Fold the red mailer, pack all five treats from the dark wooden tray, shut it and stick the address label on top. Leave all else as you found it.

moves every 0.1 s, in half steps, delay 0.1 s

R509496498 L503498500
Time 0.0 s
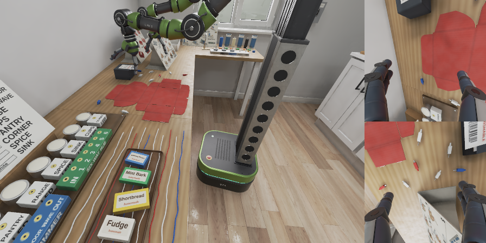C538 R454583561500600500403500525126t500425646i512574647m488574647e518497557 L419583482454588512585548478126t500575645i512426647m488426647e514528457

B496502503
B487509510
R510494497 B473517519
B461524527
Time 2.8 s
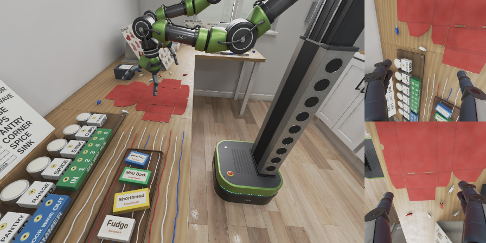C538 R474583503500600500400500507126t500425646i512574647m488574647e538495511 L454583419452588504588548493126t500575645i512426647m488426647e552527412

R474494513494494518500
R461492518491492527500
R450486524489488534500
R445482531488486540500
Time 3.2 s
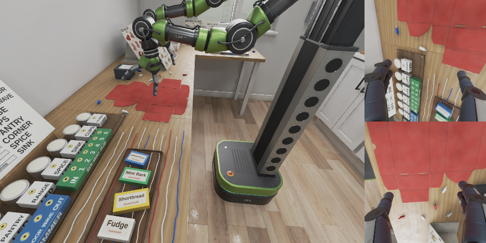C538 R469583505491599496401491504126t500425646i512574647m488574647e540499512 L454583419452588504588548493126t500575645i512426647m488426647e552528412

R443472535489482544500
R444464539489482547500
R450454543491480550500
R458446544494478551500
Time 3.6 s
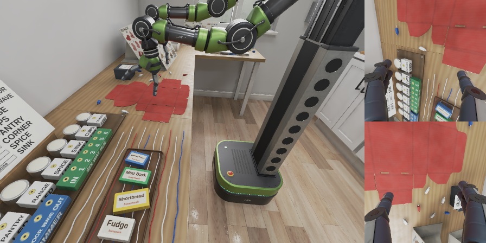C538 R459579510469594488405469497126t500425646i512574647m488574647e546510516 L454583419452588504588548493126t500575645i512426647m488426647e552528412

R469440545497478551500
R481436543500478548500
R491434540502480544500
R499436537504482540500
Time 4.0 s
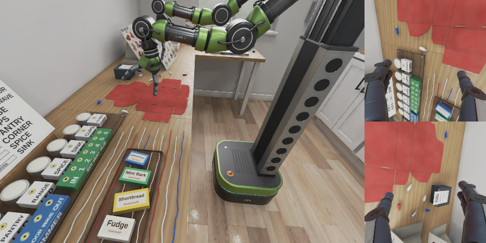C538 R454570516448583482417446487126t500425646i512574647m488574647e554520520 L455583419452588504588548493126t500575645i512426647m488426647e552528412

R505442532505486535500
R508452527505488529500
R509462518505492522500
R507476509503494513500
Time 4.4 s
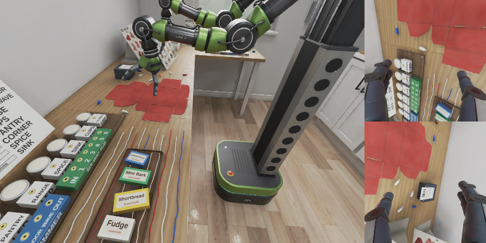C538 R454561522435572478430431479126t500425646i512574647m488574647e562529523 L455583419452588504588548493126t500575645i512426647m488426647e552528412

hold
hold
hold
hold
R503498500
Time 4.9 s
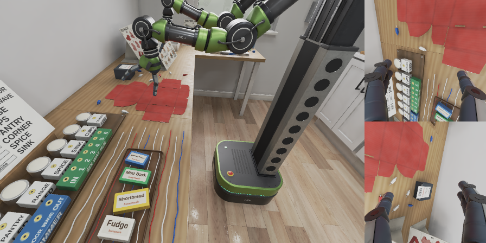C538 R454559522433571478433429478126t500425646i512574647m488574647e563529523 L454583419452588504588548493126t500575645i512426647m488426647e552528412

hold
R506496501
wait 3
Rt500502500i500498500m500498500 L486468511505516509500t500497500i500503500m500503500
Rt500511500i500489500m500489500 L467440523511534520500t500489500i500511500m500511500
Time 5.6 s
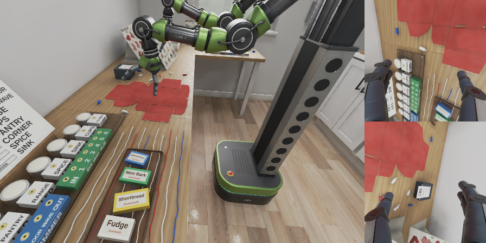C538 R454559522433571478433429478126t500425646i512574647m488574647e563530523 L454583419452588504588548493126t500575645i512426647m488426647e552528412

R503496500t500512500i500488500m500488500 L454412532512548528500t500488500i500512500m500512500
Rt500511500i500489500m500489500 L452402536513556533500t500489500i500511500m500511500
Rt500510499i500490499m500490499 L456396535510560535500t500489500i500511500m500511500
R503498500t500511500i500489500m500489500 L462398533509558537500t500489500i500511500m500511500
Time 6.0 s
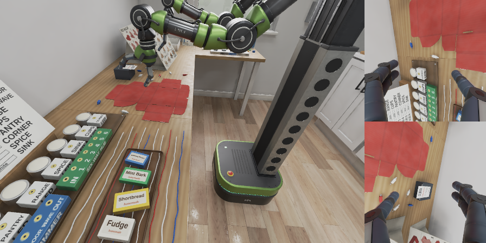C538 R454559522433571478433429478103t500439646i512559647m488559647e563530523 L447569425443578524574562474103t500561646i512441647m488441647e551527411

Rt500511500i500489500m500489500 L475424523504544528500t500489500i500511500m500511500
Rt500512500i500488500m500488500 L487454513t500489500i500511500m500511500
Rt500503500i500498500m500498500 Lt500498500i500502500m500502500
Rt500515499i500489500m500489500 Lt500486499i500511500m500511500
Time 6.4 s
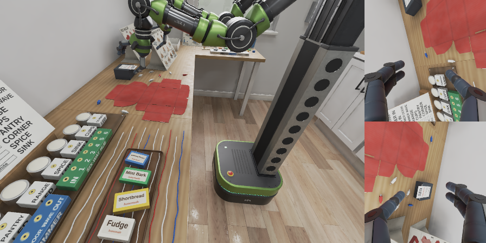C538 R454559522433571478433429478079t500451646i512547647m488547647e563530523 L443560428440571536561570463080t500549646i512452647m488452647e551526410

Rt500504500i500496500m500496500 Lt500496500i500504500m500504500
Rt500513499i500489499m500489499
Rt500498500i500500499m500500499 L503498500
Rt500497500i500501500m500501500 Lt500501500
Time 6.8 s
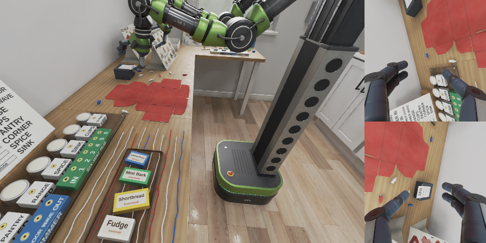C538 R454559522433571478433429478061t500461645i512539646m488539646e563530523 L443559428440571537560570462070t500544646i512457647m488457647e551526410

hold
L504496502
Ri500501500m500501500
hold
hold
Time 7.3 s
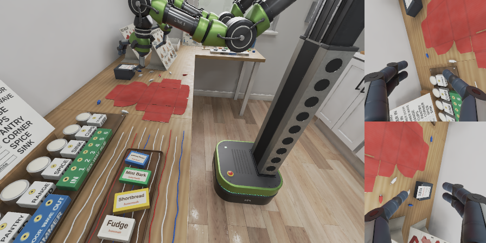C538 R454559522433571478433429478069t500456645i512542647m488542647e563530523 L443559429440571537560570462070t500544646i512457647m488457647e551526410

hold
R503504500 L504504499
R503514500e497512500 L503514498e496512498
R503530500e497528500 L502530499e496528498
R503546500e496544498 L502546499e494544499
R502558499e497554500 L501558502e497552500
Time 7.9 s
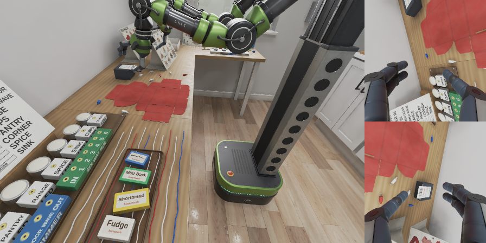C538 R454562522433571478433429478069t500456645i512543647m488543647e563533523 L443562428440571537560570462070t500544646i512457647m488457647e551530410

R502568499e499558498 L503568500e497556500
R502566499e499558498 L503566500e497558500
R503566500e497558500 L503566500e497558500
R503558500e497558500 L503558500e496556498
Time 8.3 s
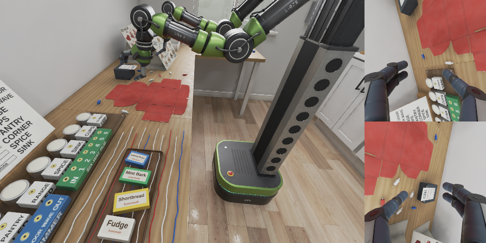C538 R454572522433571478433429478069t500456645i512543647m488543647e564542523 L443572429440571537560570462070t500544646i512457647m488457647e551539410

R503558500e497556500 L503558500e496556498
R503558500e497556500 L503556500e496556498
R503558500e497556500 L502558499e496556498
R503560500e497556500 L502558499e496556498
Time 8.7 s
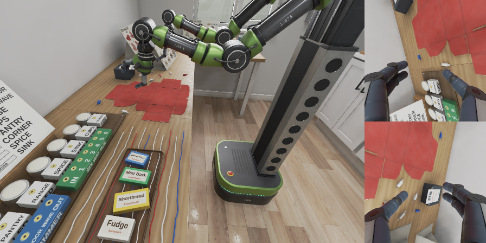C538 R454580522433571478433429478069t500456645i512543647m488543647e564549523 L443580429440571537560570462070t500544646i512457647m488457647e551546410

R503556500e494556499 L502556499e496556498
R502558499e496556498 L503556500e496556498
R502554499e494556499 L503556500e496556498
R502558499e497556500 L503558500e497556500
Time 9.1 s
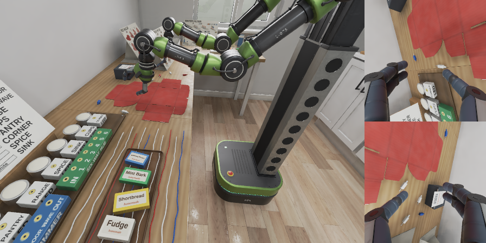C538 R454590522433571478433429478069t500456645i512543647m488543647e564560523 L443590428440571537560571462070t500544646i512457647m488457647e551557410

R503556500e497556500 L503556500e497556500
R503558500e497556500 L503558500e497556500
R503554500e497556500 L503554500e496554498
R503546500e494554499 L503546500e494554499
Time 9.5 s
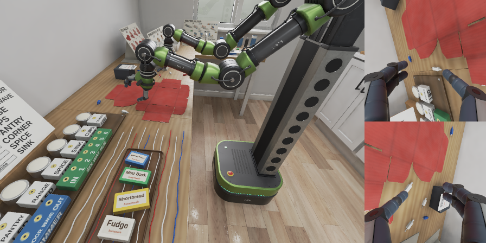C538 R454598522433571478433429478069t500456645i512543647m488543647e564567523 L443598429440571537560571462070t500544646i512457647m488457647e551564410

R503532500e493542501 L502532499e494542499
hold
hold
hold
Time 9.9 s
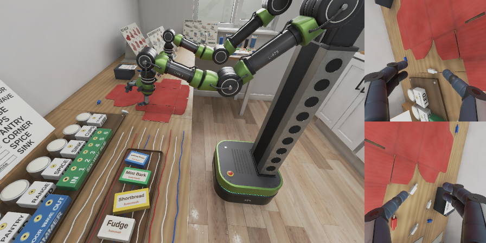C538 R454604522433571478433429478069t500456645i512543647m488543647e563575523 L443604428440571537560571462070t500544646i512457647m488457647e551571410

hold
R501518502 L504520502
R501538504 L504540505502500499500
R501554504 L503556508
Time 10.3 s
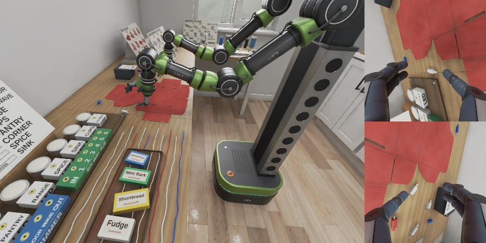C538 R454605522433571478433429478070t500456645i512543647m488543647e563575523 L443605428440571537560571462070t500544646i512457647m488457647e551572410

R502560506501500502500 L502560506
R502552503 L502554503
R504544502 L504542502501500502500
R503526500 L503526500
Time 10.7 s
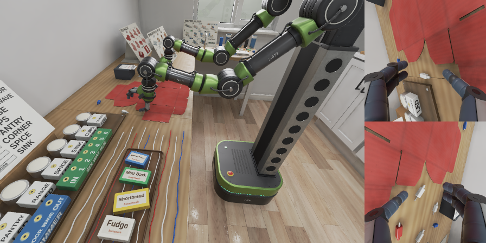C538 R454615523433571478433429478070t500456645i512543647m488543647e565577523 L443615429440571537560570463070t500544646i512457647m488457647e552573410

hold
hold
Rt500497500 Lt500503500
Rt500495500 Lt500504500
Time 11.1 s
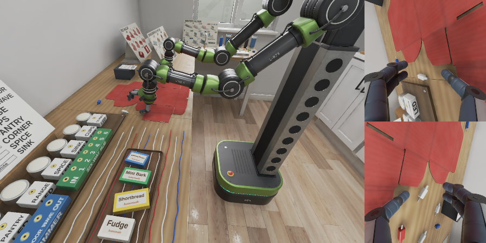C538 R455616523433571478433429478066t500459645i512543647m488543647e565577523 L444616429440571538560571463067t500541645i512457647m488457647e552573410

Lt500505500
Rt500494501 L501506502t500506500
R506500498t500493501 L513504500
R513498497 L526502500t500507501
R513498497t500492500 L537500499t500508501
R513498497 L543498496
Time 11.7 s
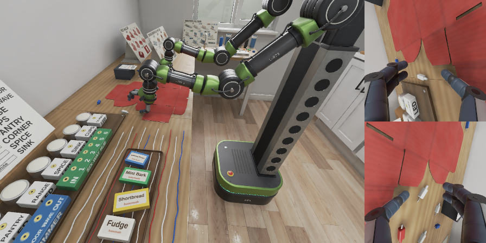C538 R455616523433571478433429478067t500459646i512543647m488543647e566577523 L444616429440570538560571463066t500541645i512457647m488457647e553574410

Rt500492500 L536498497t500510500
Rt500492500 L523500497
hold
Lt500508500
